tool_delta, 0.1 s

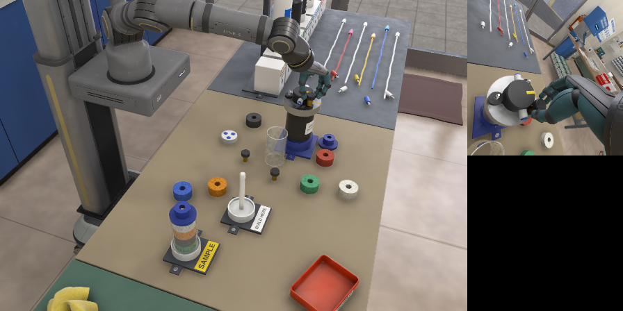R 212 628 961, 0 100 0, 93 0 36, 26, tips 14 19 105, 19 59 106, 3 57 106. Base. Camera 830, 1 66 75, 100 -1 0

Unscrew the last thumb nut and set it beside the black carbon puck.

R501499502501500568507t499497500i500503500m500504500 B500500500
